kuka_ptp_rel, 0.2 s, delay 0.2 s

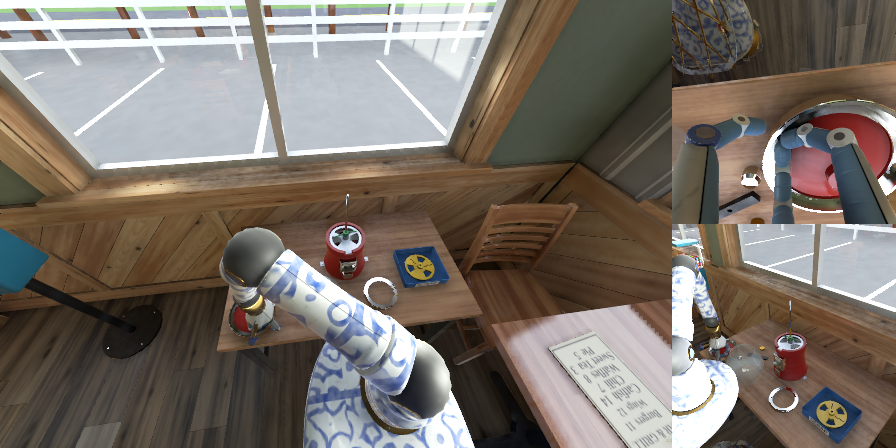R joints -55 57 -1 104 4 19 -3, 317 360 25, 0 1 -100, 59 81 0, 13, tips 0 -31 141, 6 2 133, -6 2 132. Torso joints 580. Base. Head -7 49. Camera 18 142 882, 66 -8 -75, -12 -99 0

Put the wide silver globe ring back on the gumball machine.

PTP_REL {A1 0.01, A2 -0.26, A3 0.04, A4 0.89, A5 0.00, A6 -0.63, A7 0.00}
GRIP(0.0)
